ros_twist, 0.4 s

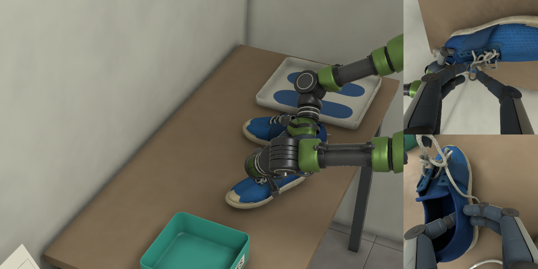R 497 38 44, 35 55 -76, 82 -57 -4, 1, tips 0 -17 128, 12 -2 125, -12 5 128. L 491 135 118, 15 -79 -59, 82 43 -37, 18, tips 0 18 145, 12 -16 147, -12 -17 147. Base. Camera 23 1438 1213, 37 -72 -59, -89 -45 -1

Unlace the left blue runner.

right_twist: {linear: {x: 0.000, y: 0.000, z: 0.000}, angular: {x: 0.00, y: 0.00, z: 0.00}}
right_gripper: {position: 0.000}
right_thumb: {thumb_x: 0.000, thumb_y: 0.000, thumb_z: 0.000}
right_index: {index_x: 0.000, index_y: 0.000, index_z: 0.000}
right_middle: {middle_x: 0.000, middle_y: 0.000, middle_z: 0.000}
left_twist: {linear: {x: 0.002, y: -0.015, z: -0.011}, angular: {x: 0.00, y: 0.00, z: 0.00}}
left_gripper: {position: 0.018}
left_thumb: {thumb_x: 0.000, thumb_y: 0.000, thumb_z: 0.000}
left_index: {index_x: 0.000, index_y: 0.000, index_z: 0.000}
left_middle: {middle_x: 0.000, middle_y: 0.000, middle_z: 0.000}
cmd_vel: {linear: {x: 0.000, y: 0.000}, angular: {z: 0.000}}
